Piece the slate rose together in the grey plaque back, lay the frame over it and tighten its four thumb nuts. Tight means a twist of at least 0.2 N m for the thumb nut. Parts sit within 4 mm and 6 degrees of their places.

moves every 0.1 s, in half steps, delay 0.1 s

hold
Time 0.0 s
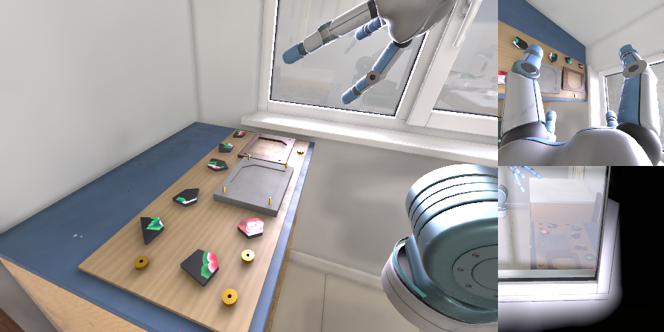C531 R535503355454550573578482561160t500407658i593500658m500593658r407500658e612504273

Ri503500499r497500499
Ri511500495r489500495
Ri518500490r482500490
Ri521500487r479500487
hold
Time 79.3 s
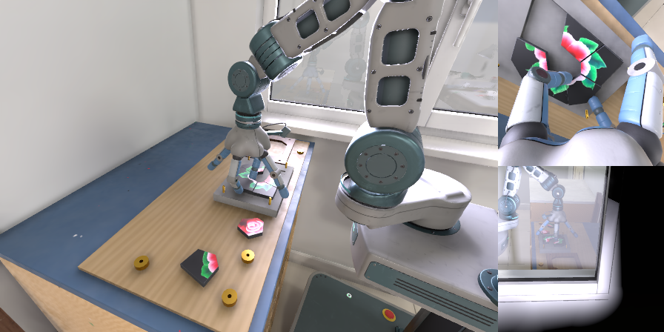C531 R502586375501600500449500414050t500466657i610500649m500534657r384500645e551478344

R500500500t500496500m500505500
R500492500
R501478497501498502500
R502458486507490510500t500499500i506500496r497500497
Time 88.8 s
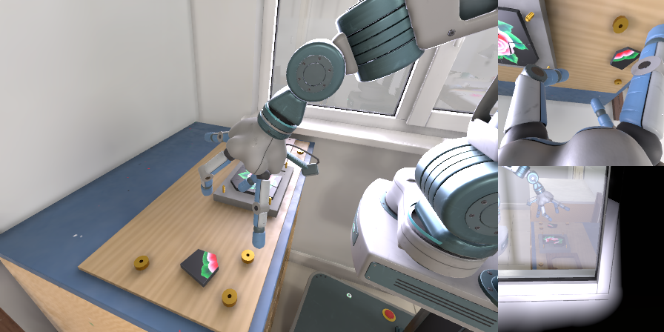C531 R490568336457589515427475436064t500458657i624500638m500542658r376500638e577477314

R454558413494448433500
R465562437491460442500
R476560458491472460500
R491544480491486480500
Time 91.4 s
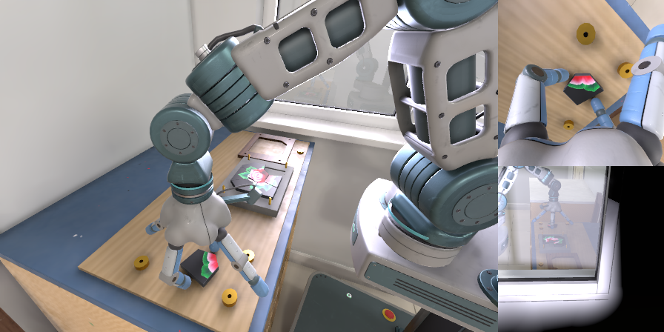C531 R481592317500600500452500413064t500458657i624500638m500541658r376500638e541486317

hold
Rt500501500m500495499
Rt500502499i497500502m500492498r503500503
Ri495500504r505500504
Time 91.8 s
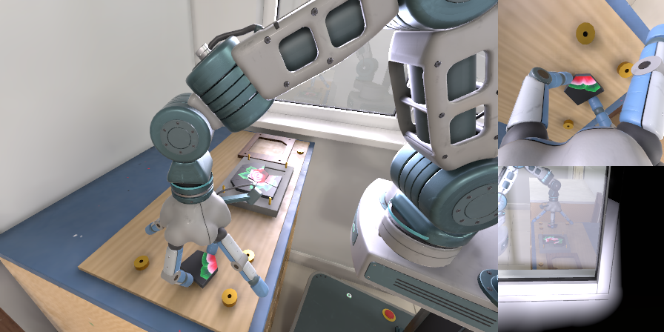C531 R481592317500600500452500413051t500465657i623500639m500535658r376500639e541486317

R501502502500500500500t500505499i493500506m500492498r506500505
Ri493500505r506500505
Ri493500505r507500505
Ri493500505r507500505
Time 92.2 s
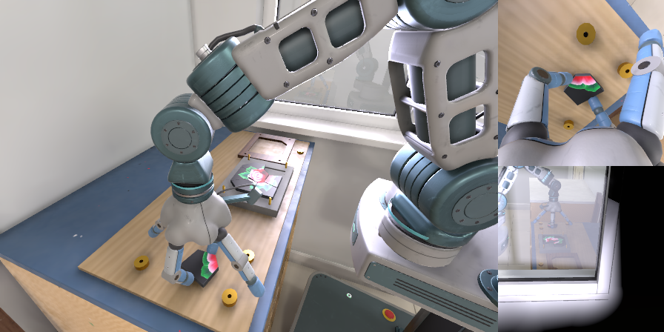C531 R481592317500600500452500413048t500467657i615500645m500534658r384500645e541486317

R500500500
R500490500i496500503r504500503
R501476502
R502458505500504500500
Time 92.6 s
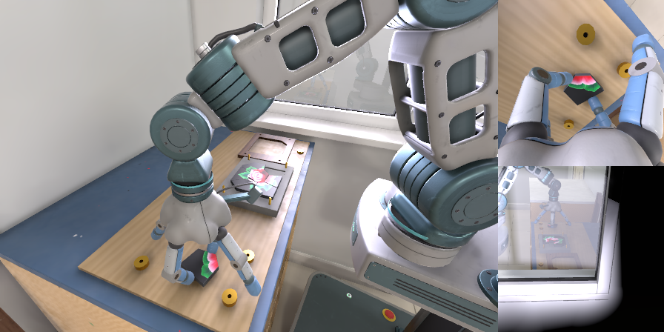C531 R481589317500600500451500413048t500466657i610500649m500534658r390500649e543485318

R506446513500512500500
R517450532500534500500
R529464555499558498500
R540478574499580498500
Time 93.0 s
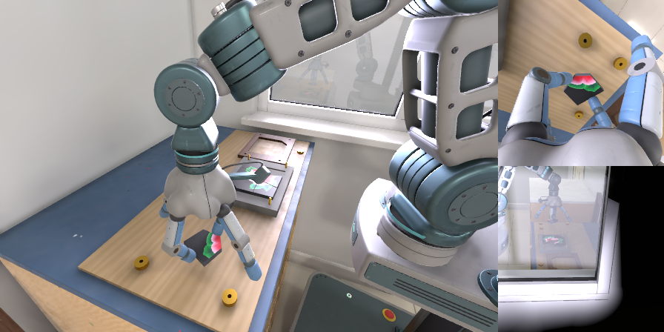C531 R485580324500600500432500427048t500466657i609500650m500534658r390500649e549482320

R549488588499594498500e537490514
R553492592500600500500
R553492592500600500500
R551494593499600498500
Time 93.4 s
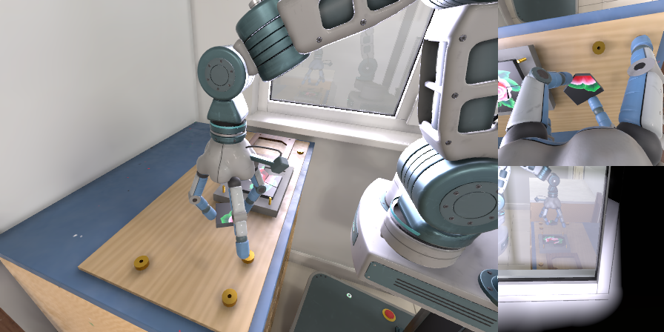C531 R495578343499600500401499489048t500466657i609500650m500534658r390500649e557480323

R551496593499600498500
R551498593501600497500
R551502593501600497500
R551506593500600500500
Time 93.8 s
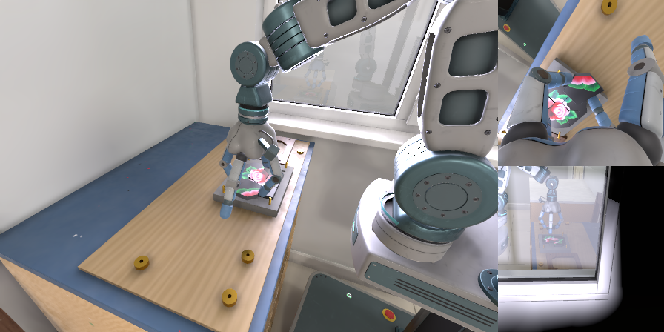C531 R506577362500600499420500559048t500466657i609500650m500534658r390500649e560479328

R551506593500600500500
R551506593502598499500
R549508590501596497500
R545512580499588498500
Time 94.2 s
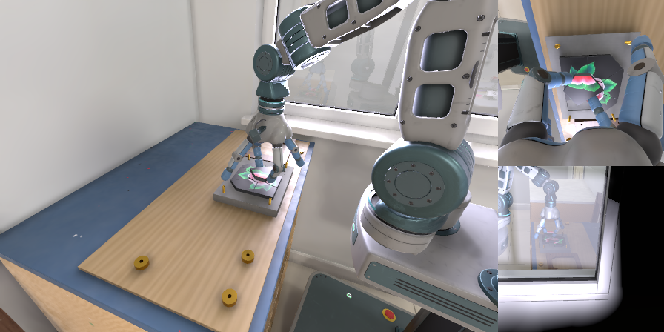C531 R517579382500600500480500598048t500466657i609500650m500534658r390500649e559479335

R538514569500574500500
R525514546502548499500
R513512523502524499500
R506508508502510499500
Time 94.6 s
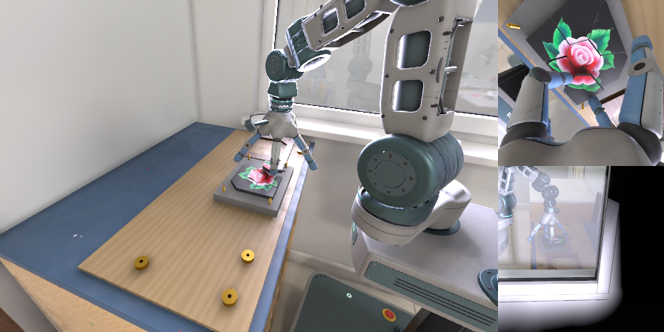C531 R523582392500600499519501598048t500466657i609500650m500534658r390500649e556479341

hold
hold
hold
hold
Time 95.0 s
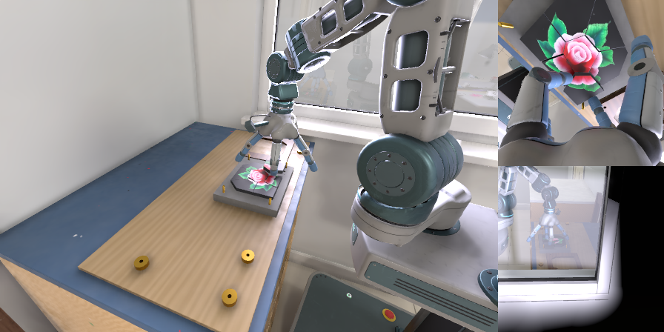C531 R523583393500600500520500598048t500466657i609500650m500534658r390500649e556479342

R502502499
R502504499
R502508499
R500506500
hold
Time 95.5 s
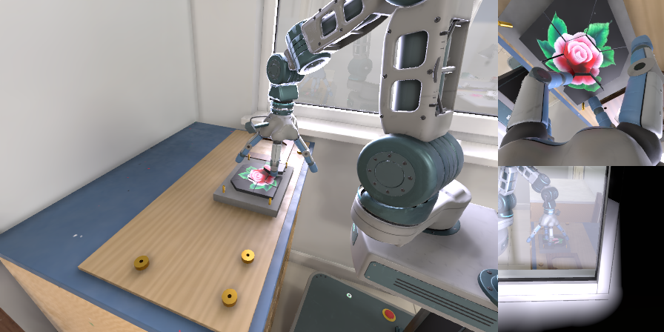C531 R523584393500600500520500598048t500466657i609500650m500534658r390500649e556479342

R500500500
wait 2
Rt500502499m500497499
Rt500499500m500499500
Rt500498500m500502500
